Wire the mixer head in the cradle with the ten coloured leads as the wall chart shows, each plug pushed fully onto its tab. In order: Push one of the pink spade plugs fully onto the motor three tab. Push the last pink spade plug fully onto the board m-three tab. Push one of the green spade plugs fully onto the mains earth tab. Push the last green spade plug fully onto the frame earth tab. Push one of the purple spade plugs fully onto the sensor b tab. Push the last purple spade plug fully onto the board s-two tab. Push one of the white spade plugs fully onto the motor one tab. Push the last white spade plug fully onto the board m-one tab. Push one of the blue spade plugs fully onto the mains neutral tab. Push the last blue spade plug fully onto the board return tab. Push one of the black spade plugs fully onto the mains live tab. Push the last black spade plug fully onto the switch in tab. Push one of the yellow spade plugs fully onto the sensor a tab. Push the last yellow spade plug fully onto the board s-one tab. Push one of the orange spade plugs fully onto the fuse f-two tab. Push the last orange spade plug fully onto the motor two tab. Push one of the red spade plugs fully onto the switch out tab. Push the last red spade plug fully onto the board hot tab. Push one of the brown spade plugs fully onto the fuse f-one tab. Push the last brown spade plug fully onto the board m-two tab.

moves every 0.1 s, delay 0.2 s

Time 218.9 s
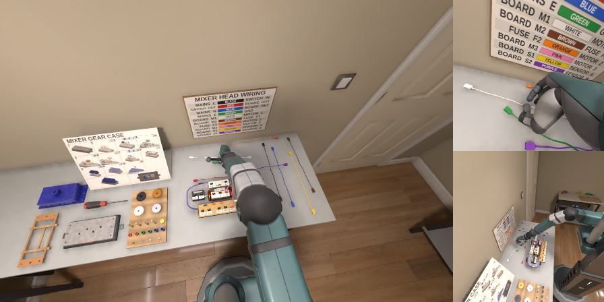C558 R493714373467594507521501598002t518535606i518559608m506543574e521605279 E582558

hold
hold
hold
R498506500
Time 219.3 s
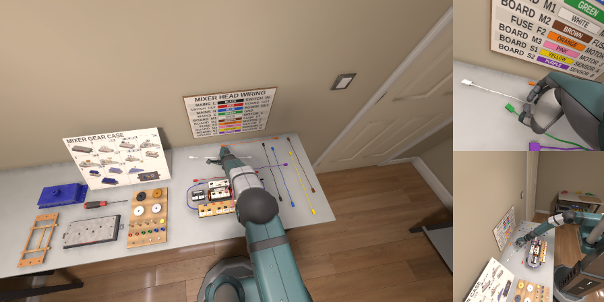C558 R493719374466594507521500598002t518535606i518559608m506543574e521609279 E582558

R496514501500499500500
R495521501
R495524501
R496523501
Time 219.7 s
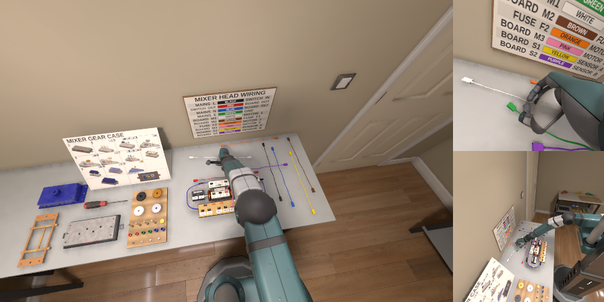C558 R492722374467594507520500598002t518535606i518559608m506543574e521612279 E582558

R497519501
R499514500
R499510500
R498506500
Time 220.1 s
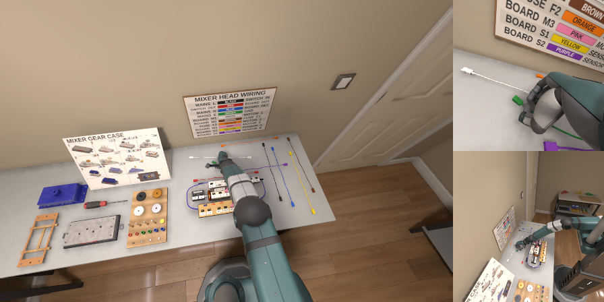C558 R490732375466594506520500598002t518535606i518559608m506543574e520623278 E582558

R497501501500499500500
R497500501
R497500501
R498500501
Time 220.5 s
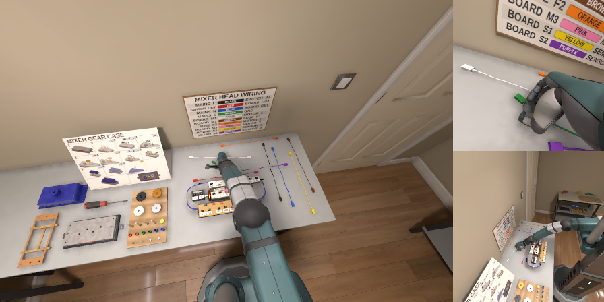C558 R489734375466594506519500598001t518535606i518559608m506543574e520628278 E582558

hold
R501500499
R502500499t499505500i500496500
R502500499
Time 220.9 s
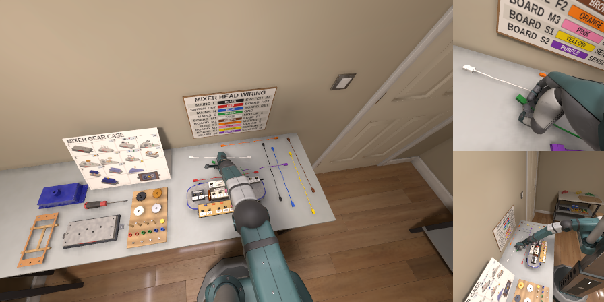C558 R489734375466594506519500598001t518535606i518559607m506543574e520628278 E582558

Rt500504500i501495500
Ri500500501
Ri500501500
Rt500502500
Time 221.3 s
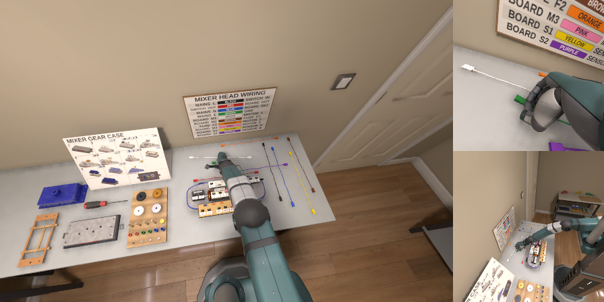C558 R489734375466594506519500598000t518539606i519555608m506543574e520628278 E582558

Rt500503500
Rt500504500
hold
Rt500504500
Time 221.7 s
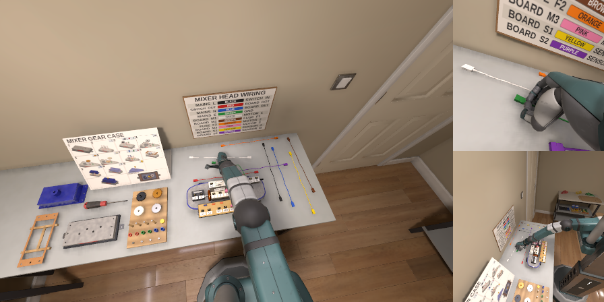C558 R489734375466594506519500598000t518541606i519556608m506543574e520628278 E582558

hold
Rt500504500
Rt501504497i501495497m500500499
Rt502514489i503484490m500500497
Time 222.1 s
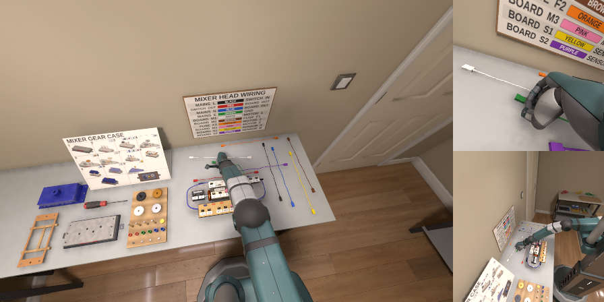C558 R489734375466594506519500598000t518544607i519558608m506543574e520628278 E582558

Rt504523481i505476483
Rt505525478i506475480m500500497
Ri505476481m500500497
Rt504522482i504479485m500500497
